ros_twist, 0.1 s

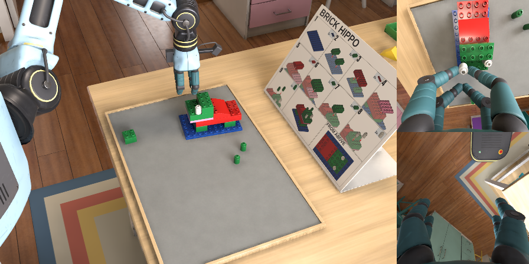R 413 -322 347, 0 0 -100, 0 100 0, 112, tips 19 -66 131, 19 66 131, -19 66 131, -19 -66 131. L 234 606 126, 0 -1 -100, 48 -88 0, 10, tips 19 14 130, 19 -13 130, -19 -6 131, -19 5 131. Base. Camera 584 -305 913, -23 68 -70, 94 33 0

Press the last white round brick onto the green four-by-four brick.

right_twist: {linear: {x: 0.000, y: 0.000, z: 0.000}, angular: {x: 0.00, y: 0.00, z: 0.00}}
right_gripper: {position: 0.112}
right_thumb: {thumb_x: 0.000, thumb_y: 0.000, thumb_z: 0.000}
right_index: {index_x: 0.000, index_y: 0.000, index_z: 0.000}
right_middle: {middle_x: 0.000, middle_y: 0.000, middle_z: 0.000}
right_ring: {ring_x: 0.000, ring_y: 0.000, ring_z: 0.000}
left_twist: {linear: {x: 0.000, y: 0.000, z: 0.000}, angular: {x: 0.00, y: 0.00, z: 0.00}}
left_gripper: {position: 0.000}
left_thumb: {thumb_x: 0.000, thumb_y: 0.000, thumb_z: 0.000}
left_index: {index_x: 0.000, index_y: 0.000, index_z: 0.000}
left_middle: {middle_x: 0.000, middle_y: 0.000, middle_z: 0.000}
left_ring: {ring_x: 0.000, ring_y: 0.000, ring_z: 0.000}
cmd_vel: {linear: {x: 0.000, y: 0.000}, angular: {z: 0.00}}
